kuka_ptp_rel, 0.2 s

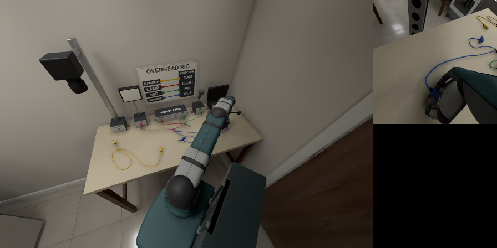R joints 87 73 43 74 -146, 60 -650 869, -32 -37 -87, 41 78 -48, 7, tips 17 31 107, 18 62 108, 6 45 63. Torso joints 677. Base. Head -59 47. Camera -19 105 1629, 36 -59 -73, -86 -52 0

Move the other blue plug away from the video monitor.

PTP_REL {A1 0.01, A2 -0.11, A3 0.19, A4 -0.09, A5 -0.01}
GRIP(14.8)
SET_thumb({thumb_x -0.5, thumb_y -6.7, thumb_z 1.7})
SET_index({index_x -0.8, index_y 6.7, index_z 0.8})
